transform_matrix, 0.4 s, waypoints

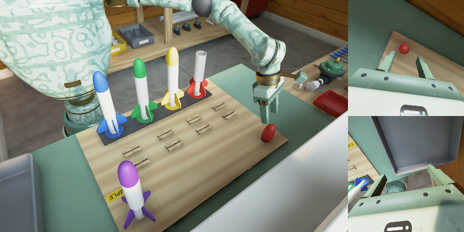R 478 -254 249, 0 0 -100, 0 -100 0, 110. L 602 567 129, 33 14 -93, 38 -92 0, 57. Base. Camera 909 68 620, -63 30 -71, 43 90 1
right matrix: 1.000 0.001 -0.002 0.478 0.001 -1.000 -0.002 -0.254 -0.002 0.002 -1.000 0.249; gripper: 0.110
left matrix: 0.865 0.382 0.327 0.602 0.356 -0.924 0.138 0.567 0.355 -0.003 -0.935 0.129; gripper: 0.057
base: 0.000 0.000 0.000

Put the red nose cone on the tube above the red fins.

left matrix: 0.850 0.393 0.352 0.619 0.360 -0.920 0.157 0.580 0.386 -0.007 -0.923 0.120
